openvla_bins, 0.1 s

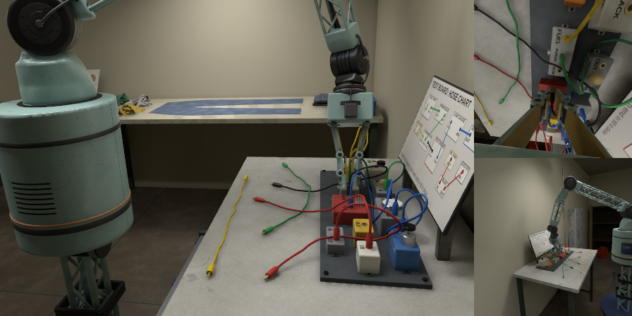R 306 66 1114, -3 99 -10, 98 1 -20, 12. Base. Camera 501, -5 -95 -31

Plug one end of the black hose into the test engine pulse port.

128 128 128 128 128 128 0 128 128 128
